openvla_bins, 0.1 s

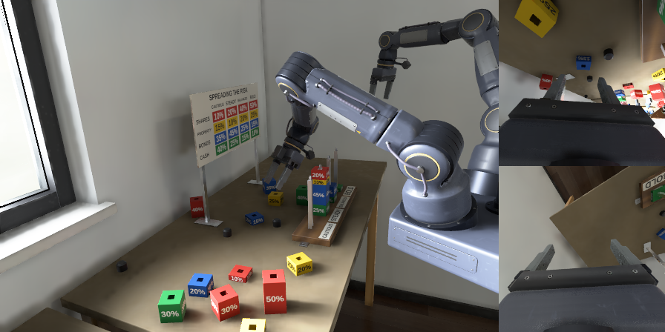R 537 -283 1414, -5 91 41, -76 24 -61, 110. L 78 54 1117, -48 88 -1, 44 23 -87, 63. Base. Camera 493, -6 -96 -29

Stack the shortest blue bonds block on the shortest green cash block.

128 128 128 128 128 128 255 119 138 125 129 125 126 146 128 128 128
